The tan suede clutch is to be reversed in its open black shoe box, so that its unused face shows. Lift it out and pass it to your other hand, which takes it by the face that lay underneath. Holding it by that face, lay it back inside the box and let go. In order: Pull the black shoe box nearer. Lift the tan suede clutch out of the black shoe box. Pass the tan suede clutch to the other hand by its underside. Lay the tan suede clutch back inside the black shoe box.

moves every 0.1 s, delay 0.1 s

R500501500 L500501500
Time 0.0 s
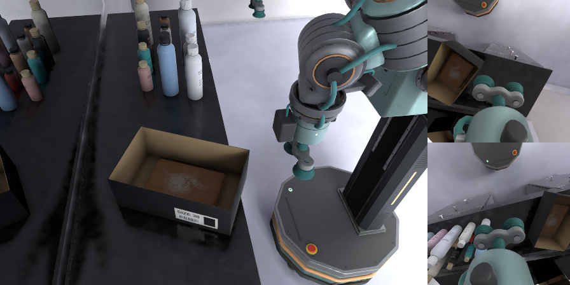C548 R528601454500600500514500401040e567536513 L532602330500600501514501401040e582537383

L500505502502498502500
L499512505505496505500
L499521510510493509500
L498531514515489513500
L497536516518487515500
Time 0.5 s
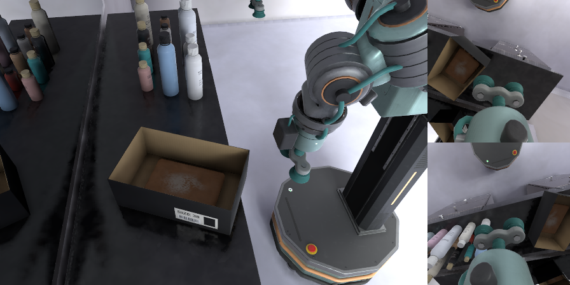C548 R528601454500600500514500401040e567536513 L532609333490599511521513403040e583536382

L497539517519486516500
L497539518519486517500
L497539518519486517500
L497538518520486517500e494509468
L497538518520486517500
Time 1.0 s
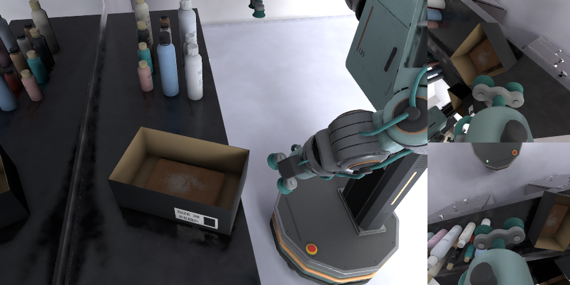C548 R528601454500600500514500401040e567536513 L530629343456583536535552422040e583537371

L497539518520486517500
L497540518519486517500
L497540518519486517500e498539429
L497539518520486517500e508553414
L498539518520486517500e517574407
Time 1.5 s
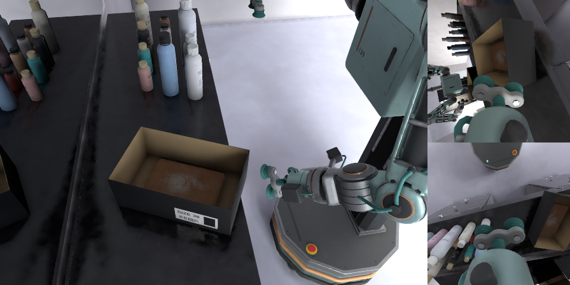C548 R528602454500600500514500401040e567536513 L528649353425549544530585456040e578551343

L498539518519486517500e524597412
L498535516518487516500e525607432
L497530513516488514500e517601460
L498525510513490511500e506582484
Re501499500 L499519507509493509500e501558496
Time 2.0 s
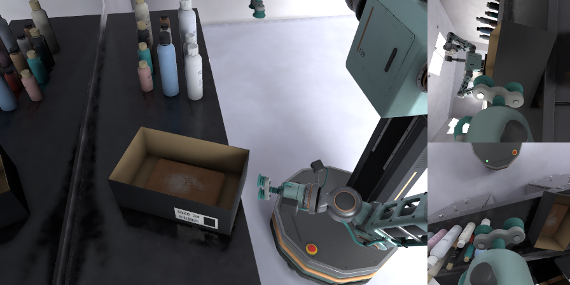C548 R528601453500600500514500401040e567536513 L527667362407514533512599491040e587599306

L500513504505496506500e501536500
hold
hold
L500501501
hold
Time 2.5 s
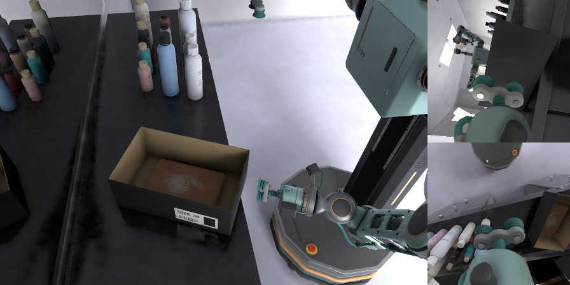C548 R528601453500600500514500401040e567536513 L527671363404506528505600498040e587617305

L495504503500500500460
L483513506e496512504
L475518508e497518504
L477514507e499515503
L483507505e501508501
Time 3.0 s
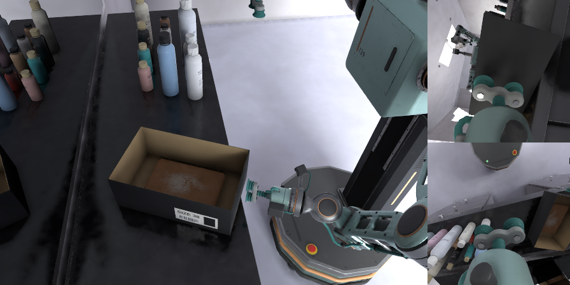C548 R528602453500600500514500401040e567536513 L519676366404505529505600498000e586621307

L490502503e503503499
L495501502500500500500e503501498
hold
hold
hold
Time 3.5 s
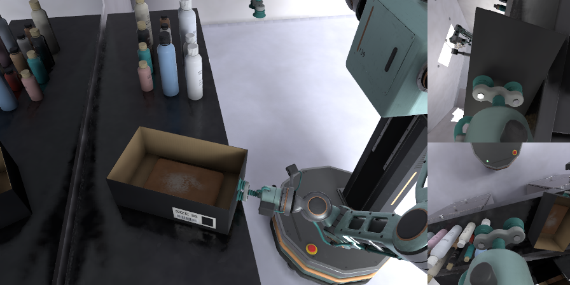C548 R528601453500600500514500401040e567536513 L516677367404505528505600498000e586624307

hold
hold
L499502501
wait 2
R495508494500498500500 L501494504
R490516487500496500500 L503486507500501500500
R484527477500493500500 L504482509500507501500
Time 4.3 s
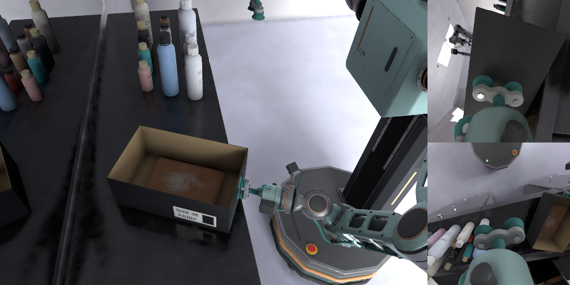C548 R527603451500600500516500401040e566537512 L516675368404507528506600498000e586624307

R480534469500491500500 L506484510500514502500
R477538465500490501500 L506491510501518501500
R476539464499489501500 L505497509501520501500
R475540464499489501500 L505501508500520501500
R475540465499489501500 L505501509500520501500
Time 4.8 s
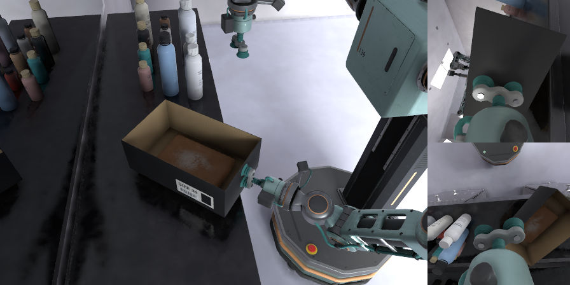C548 R516621434501600501533500406040e556545495 L519670373417506555505600497000e590613304

R476540466499489501500 L505500510500520501500
R476539468499490501500 L504500511500519501500
R477537471499490501500 L503500512500516501500
R479532478499491501500 L502500513500513501500
R485524491498493501500 L501500513499509501500
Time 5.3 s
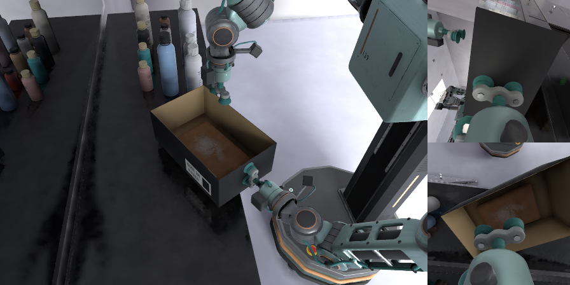C548 R504641412501600502550501413040e548560475 L522670374440505580504600496000e586608306

R490516503498496501500 L500499515499505501500
R494508514
L497497519500501500500
hold
hold
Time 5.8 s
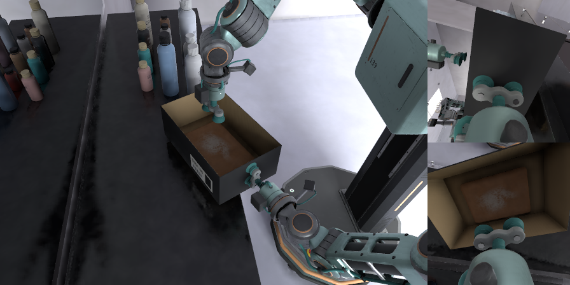C548 R500645404497600500555501417040e544565476 L523670376446507584503600494000e580605310

R505500513498501499500 L504499504500500501500
hold
hold
hold
hold
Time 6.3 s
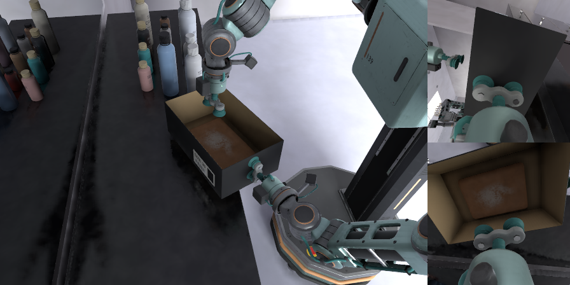C548 R501643406496600496554499416040e545563477 L525670378447508584503600492000e581604309

R503514509502501498500 L497501501
R507523514502501497500
R509532519501501496500
R510537522501501496500
R508532522501501496500
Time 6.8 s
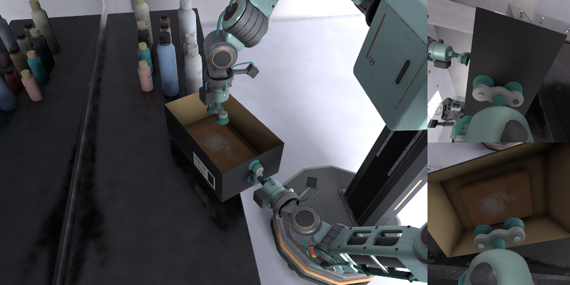C548 R504652408499600497553498415040e542566479 L525670376447508584503600492000e581604309

R504522519 L496499506
R501512515
hold
R500503511501501499500
hold
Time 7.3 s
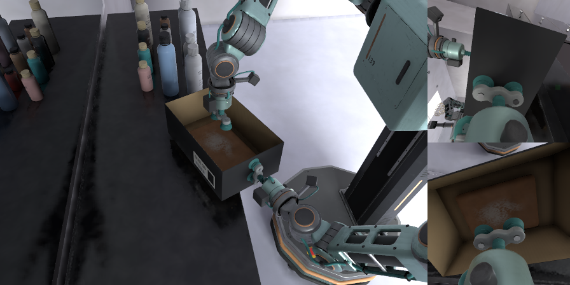C548 R506659410501600497553497415040e539570482 L525670377447508584503600492000e581604310

hold
R498516508500500499460
R497530506
R498544506
R498549506e505540444
R499541507
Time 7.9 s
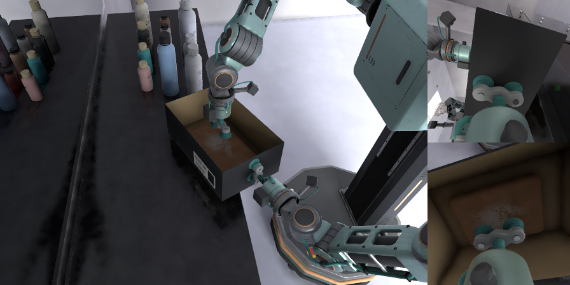C548 R506669409502600497553496415000e537576480 L525670377447508584503600492000e581604309

R499527507
R499517507
R499510506
R499507506
hold
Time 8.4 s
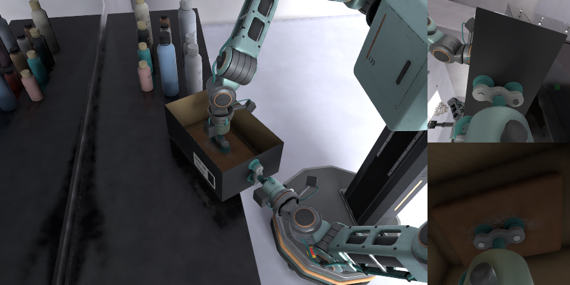C548 R506681409501600496553496415000e534585478 L525670377447509584503600491000e581604310

hold
hold
R500493511
R499479511
R498460511
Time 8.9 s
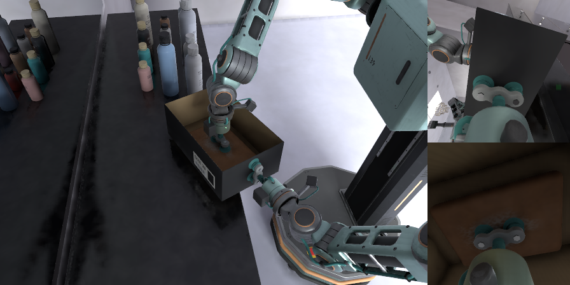C548 R505678409501600496552496415000e534584479 L525670377447508584502600492000e581604309

R500447511
R500438513
R501439515499501497500 L496500502
R505449514491503493500 L493499497501497500500
R508460512482505490500 L489499493501494500500
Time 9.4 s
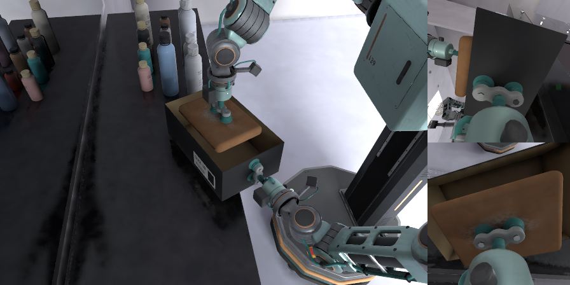C548 R506647408501600493553494415000e541565483 L525670377447508584502600493000e580604310

R509472511475507488500e492509511 L488500494502488500500
R509481509472507487500 L489500496503482500500
R507488506471507488500 L491500496503478500500
R506491499471508489500 L492500494503478500500
R511496488473507489500 L493501488503479501500
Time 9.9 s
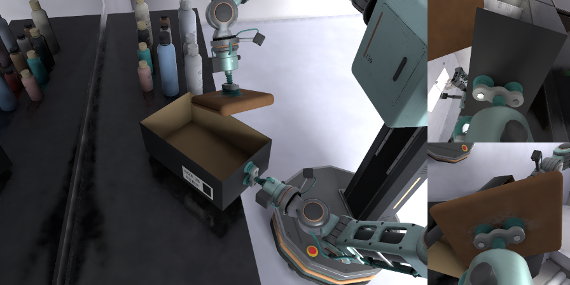C548 R512634412515584448538447424000e536571514 L521669375425508566505600494000e584608307

R514497476473506489500 L494502478503479501500
R517498462474506490500 L497504467504478502500
R519501457475506490500 L499510464505480502500
R518502463474506490500 L499517469504485501500
R516501476474506490500e502560534 L496520480503491500500
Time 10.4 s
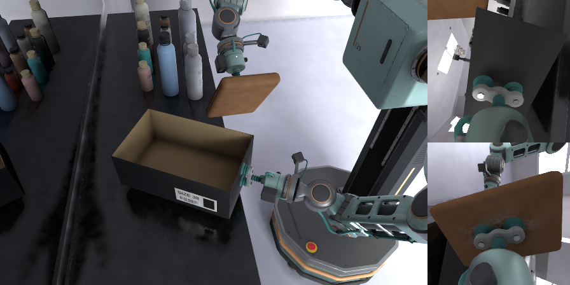C548 R518632408520544412516410459000e529595522 L518670370406505533505600498000e590618303

R512500492474507490500 L495516495
R508497506475506491500 L495509507499499500500
R505497514480504493500 L496504513
R503499509487503496500 L497504508
hold
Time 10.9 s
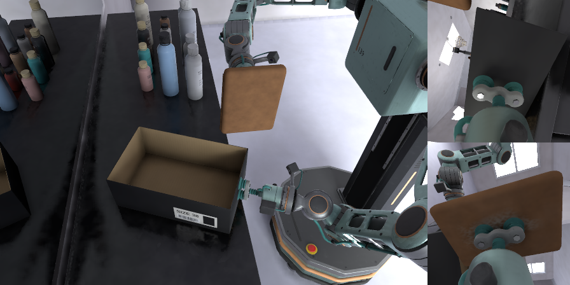C548 R523631405514504401500400496000e531621532 L516676368404505527504600499000e586625307

R502503489499500499500
hold
hold
R500500500
hold
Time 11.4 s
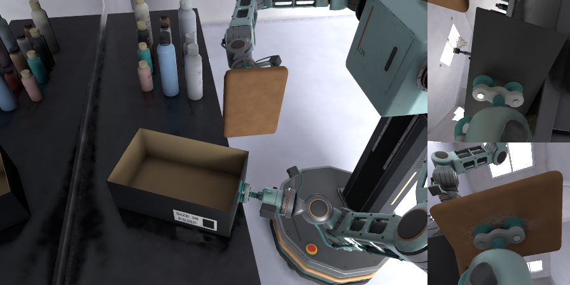C548 R525631401514502401499400498000e531624531 L516677365404504528504600499000e587625306

R497500509
R498500505
R500500501
R500501500
hold
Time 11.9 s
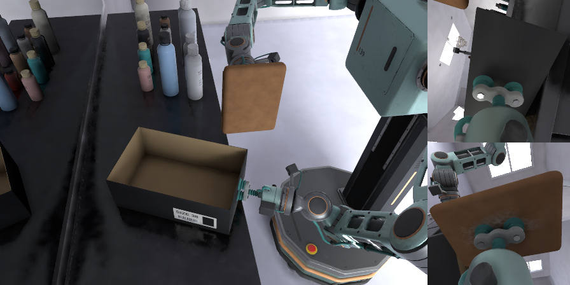C548 R524631404513501401498400499000e532624533 L516677366404504528504600499000e586625307

hold
hold
hold
L500502499500500498530
hold
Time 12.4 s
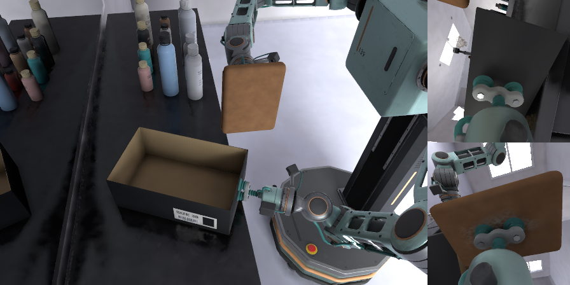C548 R524631404513501401498400499000e532624533 L516677366404504528504600499000e586625307

hold
hold
hold
hold
L503503493
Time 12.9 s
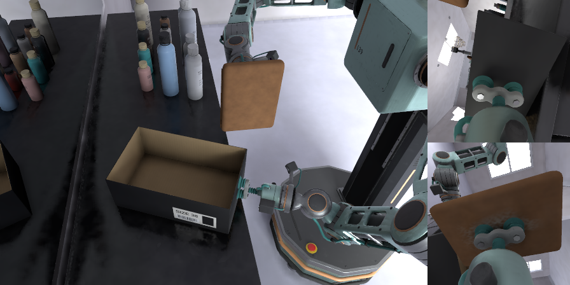C548 R523631407513500401498400499000e532624532 L516676368404506527506600498040e587624307

L508503489e508500495
L515500486501501500500e516499491
L522491486502506501500e520489488
L521482490502512501500
L511474498502520502500
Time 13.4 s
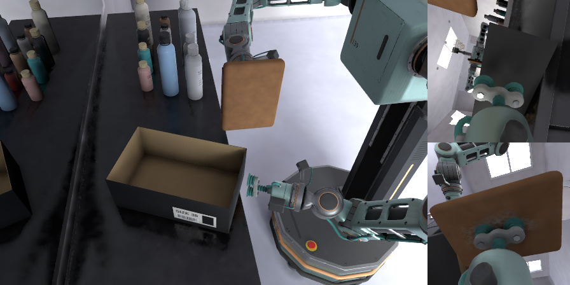C548 R524631406514500401498400499000e530624526 L523672367406506533506600498040e598623301

R499502494 L502468506502526502500
L497466512502528501500
L496463516501529501500
L496462518501529501500
L497461520501529501500
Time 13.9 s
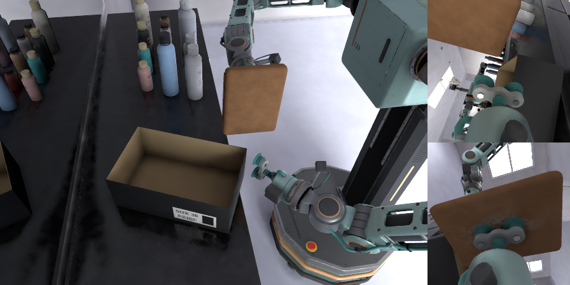C548 R524631403513502401499400498000e530624525 L525655371431502572503600500040e609608296

L496460522501529502500
L497462521501528502500
L498465520500526501500
L498469517500523501500
L499479512501516501500
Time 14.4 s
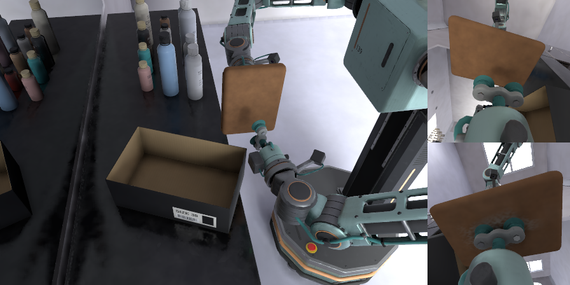C548 R524631404513501401498400498000e531624529 L524635380474499596501600501040e600598300

L499489506501510500500
L499495501
L500500498
hold
hold
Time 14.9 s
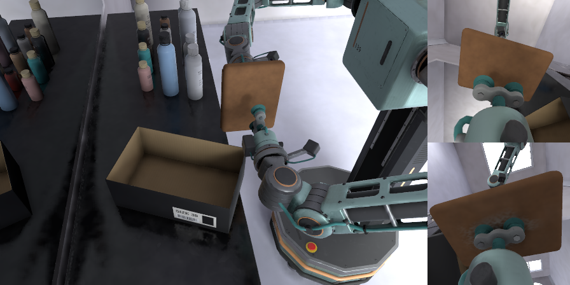C548 R523631406513501401498400499000e531624529 L524630384486499599501600501040e595597302

hold
hold
L499501495
L499501494
L498501494
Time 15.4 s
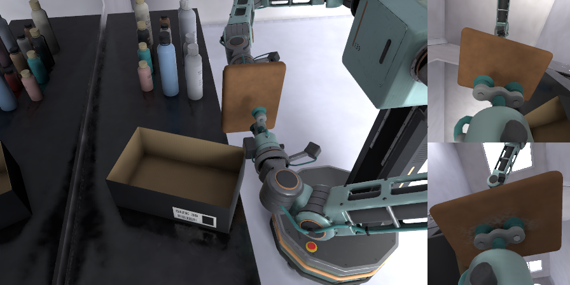C548 R524631405514501401498400499000e530624527 L524630382486498599501600502040e596598301

L498501496
hold
hold
hold
hold
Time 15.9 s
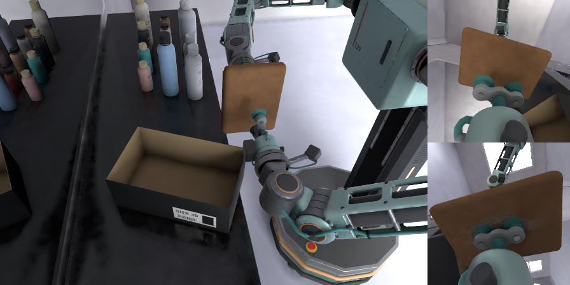C548 R524631405513501401498400499000e530624528 L524631381486498599501600502040e597598301

hold
hold
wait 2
L495504518500501501460
L492507536
L492506538500500501500
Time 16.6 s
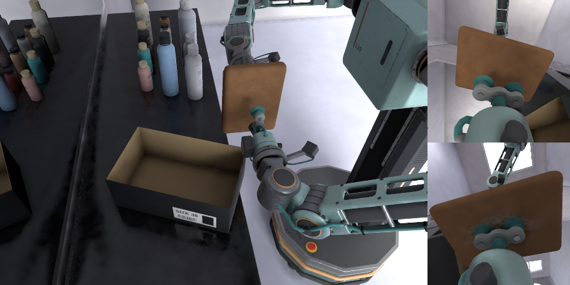C548 R524631404513501401498400499000e530624528 L523631386487498599500600502040e594597302

L494504530
L497502519
L499501509
hold
hold
